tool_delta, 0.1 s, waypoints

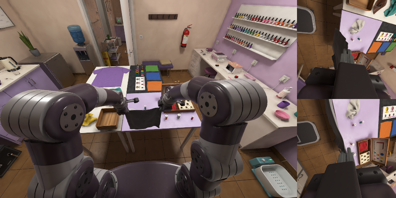R 89 524 433, -16 92 35, -6 -36 93, 6. L -147 526 412, 4 93 37, -7 -37 93, 2. Base. Camera 1792, 0 71 71, 100 0 0

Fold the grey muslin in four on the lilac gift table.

R498492518500500500494 L501493518500500500498 B499500500
